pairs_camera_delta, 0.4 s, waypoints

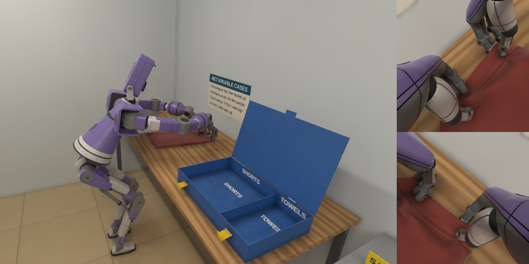R 92 51 1967, -17 90 40, 74 -15 65, 0, tips 17 46 122, 22 58 126, 4 56 124, -13 53 121. L 22 18 2053, -2 94 34, -97 5 -22, 28, tips 15 -28 123, 21 -70 125, 4 -73 124, -13 -74 122. Base. Camera 789, 6 -93 -37

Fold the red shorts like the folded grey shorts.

R: position x=+1 y=+0 z=+0 thumb thumb_x=+0 thumb_y=+6 thumb_z=-2 index index_x=-1 index_y=-9 index_z=-3 middle middle_x=+0 middle_y=-2 middle_z=-1 | L: position x=-5 y=+5 z=+2 rotation rx=-0.1 ry=-0.3 rz=+0.6 grip=+8 thumb thumb_x=-1 thumb_y=+4 thumb_z=+1 index index_x=+0 index_y=-2 index_z=+1 middle middle_x=+0 middle_y=+0 middle_z=+1 ring ring_x=+0 ring_y=+5 ring_z=+0 | base forward=+0 left=+0 turn_left=+0.0
